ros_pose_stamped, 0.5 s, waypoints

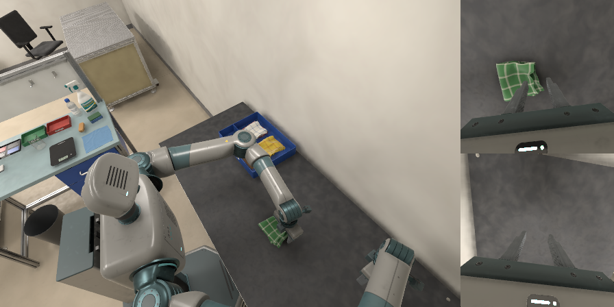R 725 -359 139, 0 0 -100, -98 -18 0, 59. L 544 -87 62, 0 3 -100, 17 -98 -3, 49. Base. Camera 308 -421 1150, 12 63 -77, 93 -35 -13
right_pose: {position: {x: 0.7249, y: -0.3586, z: 0.1388}, orientation: {x: -0.768, y: 0.641, z: -0.001, w: 0.002}}
right_gripper: {position: 0.0592}
left_pose: {position: {x: 0.5440, y: -0.0872, z: 0.0624}, orientation: {x: -0.996, y: -0.088, z: 0.000, w: 0.015}}
left_gripper: {position: 0.0490}
base: {forward: 0.0000, left: 0.0000, turn_left: 0.000}

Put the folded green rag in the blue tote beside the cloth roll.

right_pose: {position: {x: 0.7250, y: -0.3585, z: 0.1387}, orientation: {x: -0.768, y: 0.641, z: -0.001, w: 0.002}}
left_pose: {position: {x: 0.5280, y: 0.0193, z: 0.0603}, orientation: {x: -0.996, y: -0.088, z: 0.000, w: -0.020}}
